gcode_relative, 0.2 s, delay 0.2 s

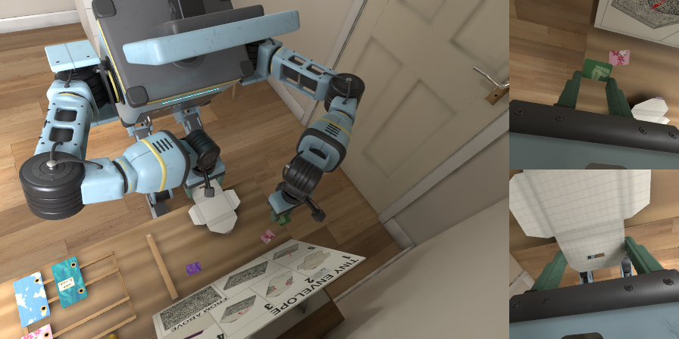R 375 -41 29, 0 8 -100, -1 -100 -8, 87. L 563 105 71, 0 -1 -100, -1 -100 1, 38. Base. Camera 773 -260 839, -40 40 -83, 50 85 17

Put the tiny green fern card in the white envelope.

T1 G91 G1 X-0.2 Y0.3 Z3.3 A14.6 B-0.2 C0.0 S82.0
T2 G91 G1 X0.0 Y0.0 Z0.0 A0.0 B0.0 C0.0 S36.2
